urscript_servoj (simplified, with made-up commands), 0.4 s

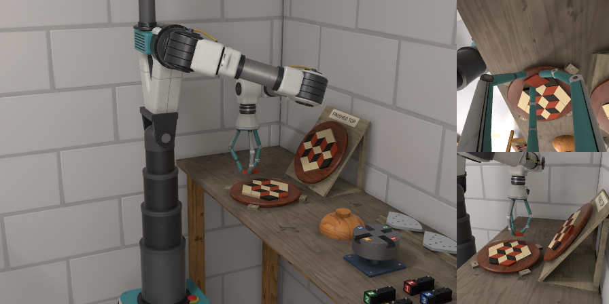R joints 73 26 -99 112 -109 87 -50, 324 -25 861, -4 -11 -99, 75 -66 4, 33, tips 0 -22 199, 20 11 199, -20 11 200. Torso joints 440. Base. Camera -618 -1912 1596, 40 87 -30, 91 -42 0
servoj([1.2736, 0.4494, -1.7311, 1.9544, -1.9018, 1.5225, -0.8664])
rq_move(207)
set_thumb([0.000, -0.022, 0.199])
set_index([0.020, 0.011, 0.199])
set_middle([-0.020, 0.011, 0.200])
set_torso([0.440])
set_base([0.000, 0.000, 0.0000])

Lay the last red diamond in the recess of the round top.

servoj([1.3130, 0.4549, -1.7902, 2.0070, -1.9014, 1.5192, -1.1796])
rq_move(229)
set_thumb([0.000, -0.023, 0.199])
set_index([0.015, 0.011, 0.199])
set_middle([-0.014, 0.010, 0.198])
set_base([0.000, 0.000, 0.0002])
